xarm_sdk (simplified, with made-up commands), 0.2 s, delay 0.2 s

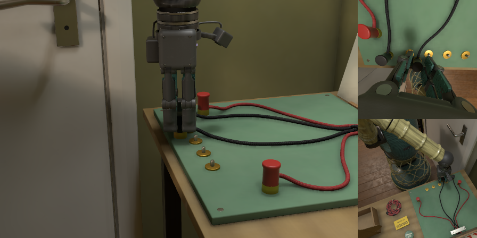R 591 110 36, 1 0 -100, -35 -94 0, 31. Camera 354 -621 323, 29 89 -36, 95 -31 -2
arm.set_servo_cartesian([590.8, 110.1, 35.7, 179.9, -0.3, -20.4])
arm.set_gripper_position(234)

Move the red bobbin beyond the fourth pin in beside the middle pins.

arm.set_servo_cartesian([590.1, 110.2, 45.6, 179.9, -0.4, -20.3])
arm.set_gripper_position(260)
